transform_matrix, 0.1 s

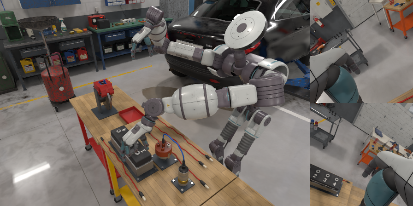R 681 -263 603, -1 -1 -100, 100 1 -1, 69, tips 22 -6 153, 22 113 154, 9 55 93. L 942 217 315, -1 0 -100, -99 -14 1, 69, tips 22 6 153, 22 -113 154, 9 -54 93. Base. Camera 1139 884 1009, -36 -77 -52, -90 44 -4
right matrix: -0.010 1.000 -0.008 0.681 1.000 0.010 -0.009 -0.263 -0.009 -0.008 -1.000 0.603; gripper: 0.069; thumb: 0.022 -0.006 0.153; index: 0.022 0.113 0.154; middle: 0.009 0.055 0.093
left matrix: 0.135 -0.991 -0.006 0.942 -0.991 -0.136 0.004 0.217 -0.004 0.006 -1.000 0.315; gripper: 0.069; thumb: 0.022 0.006 0.153; index: 0.022 -0.113 0.154; middle: 0.009 -0.054 0.093
base: 0.000 0.000 0.000

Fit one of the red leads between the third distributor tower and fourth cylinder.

right matrix: -0.024 1.000 0.000 0.719 1.000 0.024 -0.004 -0.273 -0.004 0.000 -1.000 0.564; gripper: 0.056; thumb: 0.022 0.004 0.153; index: 0.022 0.104 0.152
left matrix: 0.136 -0.991 -0.007 0.942 -0.991 -0.136 0.004 0.218 -0.004 0.006 -1.000 0.296; gripper: 0.056; thumb: 0.022 -0.004 0.153; index: 0.022 -0.103 0.152; middle: 0.008 -0.054 0.094
